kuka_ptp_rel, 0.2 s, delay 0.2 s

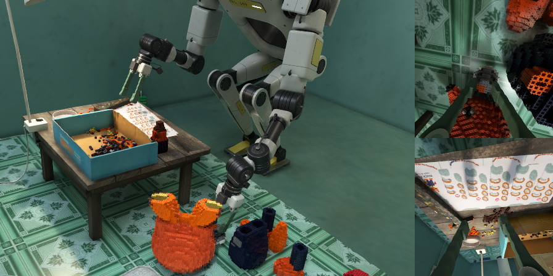R joints 52 6 -16 116 5 -94 11, 662 -230 390, 43 0 -91, 0 100 0, 76. L joints 64 10 17 51 -30 -61 7, 654 406 101, 14 -14 -98, 2 99 -13, 34. Torso joints 9. Camera 1496 1226 1017, -61 -67 -43, -77 64 9

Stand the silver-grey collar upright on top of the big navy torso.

L: PTP_REL {A1 -1.11, A2 -2.15, A3 4.32, A4 8.51, A5 -5.21, A6 -7.47, A7 2.55}
L: GRIP(30.8)
